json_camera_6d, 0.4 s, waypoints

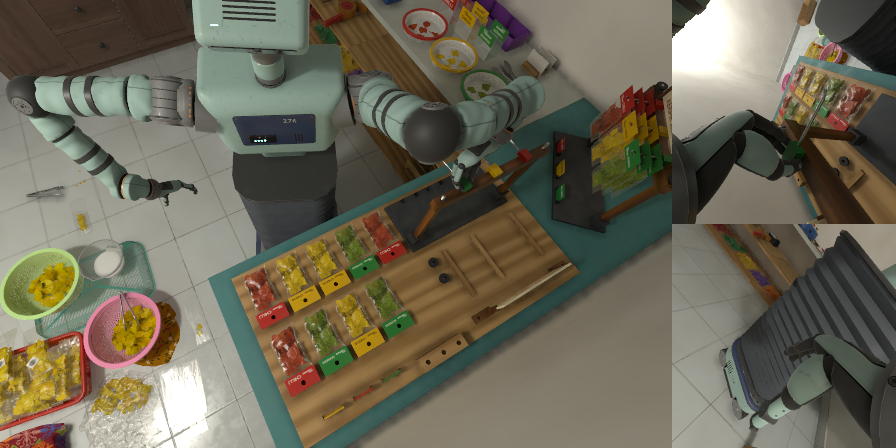R -540 -94 1153, -4 42 91, 82 -50 27, 81, tips 13 -10 103, 18 89 104, 3 90 105. L 306 -100 790, 14 68 72, 88 -42 23, 18, tips 14 -24 105, 18 -55 105, 3 -55 105. Base. Camera 1749, 4 -41 -91
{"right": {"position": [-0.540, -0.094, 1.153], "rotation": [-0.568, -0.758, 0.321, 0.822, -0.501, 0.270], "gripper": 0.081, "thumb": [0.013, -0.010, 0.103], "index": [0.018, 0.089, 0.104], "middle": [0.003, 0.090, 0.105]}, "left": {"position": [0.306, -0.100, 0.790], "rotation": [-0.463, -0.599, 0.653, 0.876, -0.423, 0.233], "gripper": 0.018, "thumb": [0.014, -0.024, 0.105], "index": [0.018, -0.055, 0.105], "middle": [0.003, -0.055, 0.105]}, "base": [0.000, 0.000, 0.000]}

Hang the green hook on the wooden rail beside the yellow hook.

{"right": {"position": [-0.540, -0.094, 1.153], "rotation": [-0.568, -0.758, 0.320, 0.822, -0.501, 0.270], "gripper": 0.081, "thumb": [0.013, -0.010, 0.103], "index": [0.018, 0.089, 0.104], "middle": [0.003, 0.090, 0.105]}, "left": {"position": [0.305, -0.095, 0.799], "rotation": [-0.459, -0.602, 0.653, 0.877, -0.424, 0.226], "gripper": 0.003, "thumb": [0.014, -0.031, 0.103], "index": [0.018, -0.051, 0.105], "middle": [0.003, -0.051, 0.104]}, "base": [0.000, 0.000, 0.000]}
